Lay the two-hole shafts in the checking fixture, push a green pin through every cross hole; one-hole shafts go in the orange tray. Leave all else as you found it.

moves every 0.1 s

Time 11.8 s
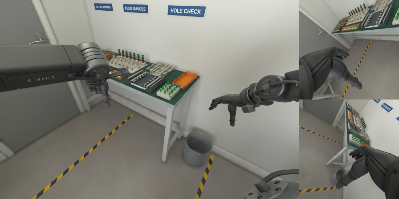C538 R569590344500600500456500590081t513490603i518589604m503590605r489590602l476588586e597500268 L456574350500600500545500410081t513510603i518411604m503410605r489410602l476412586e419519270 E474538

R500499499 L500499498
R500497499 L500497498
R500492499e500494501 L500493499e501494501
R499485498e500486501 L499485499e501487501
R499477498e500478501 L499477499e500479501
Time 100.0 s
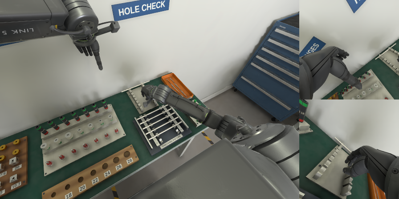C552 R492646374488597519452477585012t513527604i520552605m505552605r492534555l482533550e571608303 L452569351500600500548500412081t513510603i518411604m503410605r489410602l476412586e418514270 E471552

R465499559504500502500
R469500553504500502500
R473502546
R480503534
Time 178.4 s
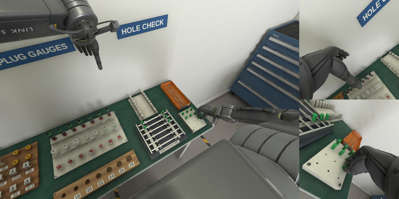C552 R574670354497600505451494587005t513529605i518548606m503547605r492534555l482533550e611573287 L452569351500600500548500412081t513510603i518411604m503410605r489410602l476412586e417514270 E471552

hold
hold
hold
hold
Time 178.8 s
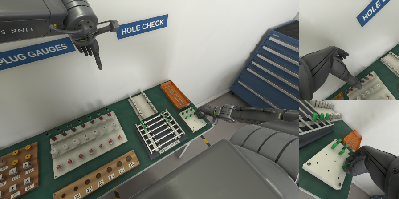C552 R574671354497600505451494587005t513530605i518548605m503546605r492534555l482533550e611573287 L452569351500600500548500412081t513510603i518411604m503410605r489410602l476412586e417514269 E471552

hold
R500498498
hold
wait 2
R500496498
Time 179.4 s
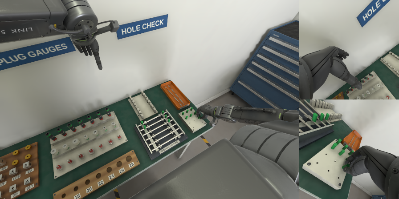C552 R574670354497600505451494587005t513530605i518548605m503546605r492534555l482533550e611573287 L452569351500600500548500412081t513510603i518411604m503410605r489410602l476412586e417514269 E471552

R500492498
R500483498
R499475498
R493467496
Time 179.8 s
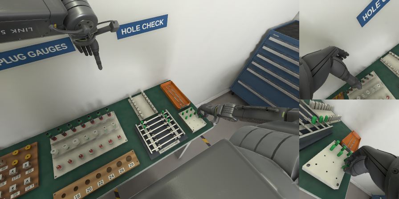C552 R574666354497600505451494587005t513529605i518548605m503546605r492534555l482533550e612570287 L452569351500600500548500412081t513510603i518411604m503410605r489410602l476412586e417514269 E471552

R484463494
R468466489
R454474484
R442484480e497524488
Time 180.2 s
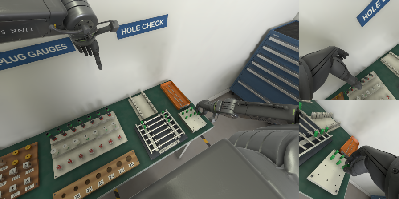C552 R569657352497600505451494587005t513529605i518548605m503546605r492534555l482533550e615566283 L452569351500600500548500412081t513510603i518411604m503410605r489410602l476412586e417514270 E471552

R434492478e492535492
R430496477e487542496
R428498477
R427498477
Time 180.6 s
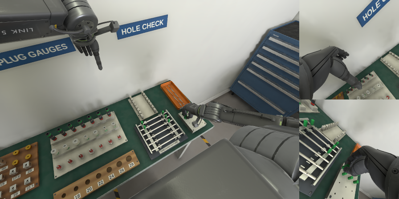C552 R546655344497600505451494587005t513529605i518548605m503546605r492534555l482533550e611579280 L452569351500600500548500412081t513510603i518411604m503410605r489410602l476412586e417514270 E471552

R427498477
R427498476
R428498476
R429500477
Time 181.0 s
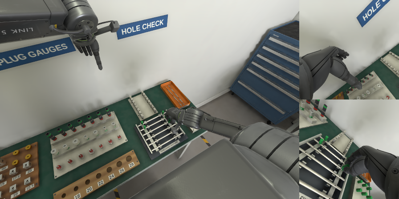C552 R523655337497600505451494587005t513529605i518548605m503546605r492534555l482533550e601598279 L452569351500600500548500412081t513510603i518411604m503410605r489410602l476412586e417514270 E471552

R432501478
R439505480
R449508483
R464510487
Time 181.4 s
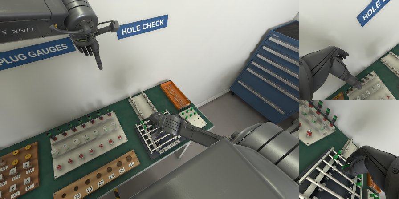C552 R503656331497600505451494587005t513529605i518548605m503546605r492534555l482533550e585613277 L452569351500600500548500412081t513510603i518411604m503410605r489410602l476412586e418514270 E471552

R477508492
R489505495
hold
hold
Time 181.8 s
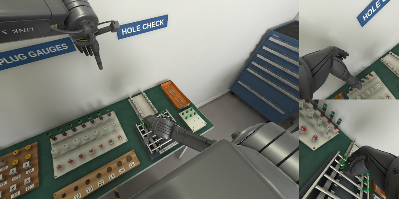C552 R497659329497600505450494587005t513529605i518548605m503546605r492534555l482533550e580616276 L452569351500600500548500412081t513510603i518411604m503410605r489410602l476412586e418514270 E471552

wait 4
R500500500
hold
hold
R500500499
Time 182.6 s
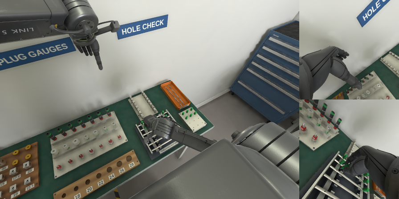C552 R497659330497600505450494587005t513529605i518548605m503546605r492534555l482533550e580616276 L452569351500600500548500412081t513510603i518411604m503410605r489410602l476412586e418514270 E471552

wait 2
R499502498500500499500
R497504497500500498500
R496507497499500496500
R495508497499500495500
